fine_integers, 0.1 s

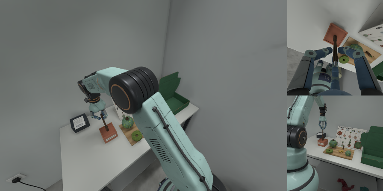R 546 151 234, 0 0 -100, 0 -100 0, 17, tips 0 -17 146, 14 8 146, -14 8 146. Base. Camera 43 161 747, 64 -45 -62, -57 -82 0
54578,15102,23431,31396,63,60,1718,0,-1672,14599,1448,829,14615,-1404,842,14586,0,0,0

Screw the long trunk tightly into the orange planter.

54566,15096,23397,30447,7553,23,1797,0,-1648,14601,1467,877,14616,-1472,861,14687,-14,-9,0
